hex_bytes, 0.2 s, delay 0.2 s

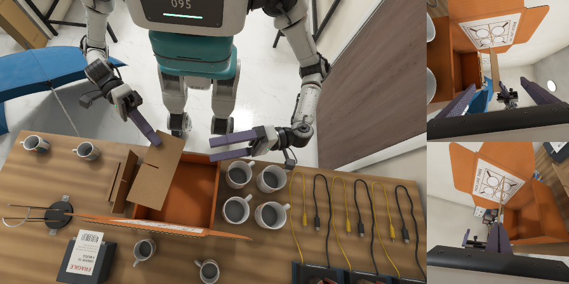R -153 562 211, 64 26 -73, -31 95 7, 2. L 11 561 184, -98 0 -20, 0 -100 0, 128. Base. Camera 1559, 2 94 35, 100 -2 0

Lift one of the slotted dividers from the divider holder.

7767E28869018248BBFFF800800800800800800000800800800
